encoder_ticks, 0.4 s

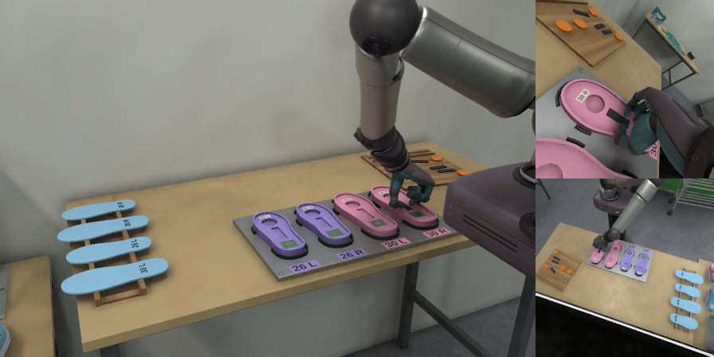R joints -69 64 -51 119 24 35 99, 388 37 24, 0 0 -100, 0 -100 0, 9, tips 18 29 107, 19 61 108, 6 44 65, -10 42 58, -22 41 52. Torso joints 750. Base. Camera -457 739 555, 85 -35 -40, -38 -92 -1
1261,2774,1467,3397,2317,2451,3171,9,18,29,107,19,61,108,6,44,65,-10,42,58,-22,41,52,750,0,0,2048

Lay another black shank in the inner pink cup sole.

1261,2768,1461,3398,2313,2455,3167,13,17,27,106,17,68,108,6,43,70,-10,40,62,-22,41,55,750,0,0,2048
